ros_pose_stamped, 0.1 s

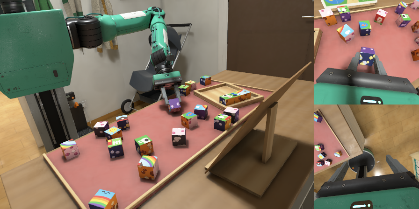R 515 -198 330, 0 0 -100, 0 -100 0, 110. L 413 448 52, 70 -20 -68, -27 -96 0, 40. Base. Camera 1077 72 385, -83 38 -41, 46 88 -11
right_pose: {position: {x: 0.5150, y: -0.1984, z: 0.3304}, orientation: {x: 1.000, y: 0.000, z: -0.001, w: 0.001}}
right_gripper: {position: 0.1100}
left_pose: {position: {x: 0.4126, y: 0.4478, z: 0.0520}, orientation: {x: 0.908, y: -0.127, z: 0.395, w: 0.054}}
left_gripper: {position: 0.0396}
base: {forward: 0.0000, left: 0.0000, turn_left: 0.000}

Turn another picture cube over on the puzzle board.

right_pose: {position: {x: 0.5148, y: -0.1987, z: 0.3303}, orientation: {x: 1.000, y: 0.000, z: -0.001, w: 0.000}}
left_pose: {position: {x: 0.3993, y: 0.4509, z: 0.0402}, orientation: {x: 0.909, y: -0.126, z: 0.394, w: 0.054}}
left_gripper: {position: 0.0381}
